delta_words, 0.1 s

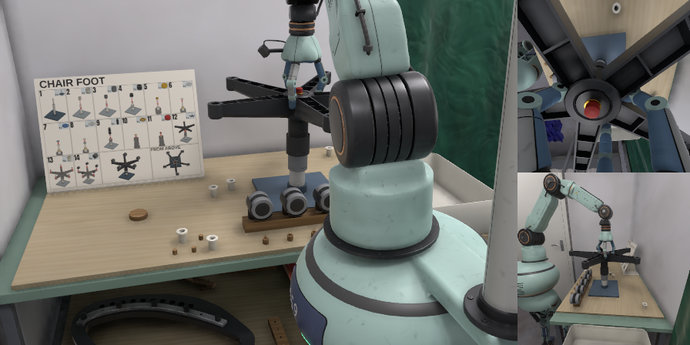R 98 314 1168, 0 100 0, 40 0 92, 62, tips 0 -57 146, 24 18 147, -23 18 146. Base. Camera 581, -1 40 92, 100 2 0

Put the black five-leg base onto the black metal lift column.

R down 2 near 1 tipaway 0 close 15t500538493i457474466m543478469
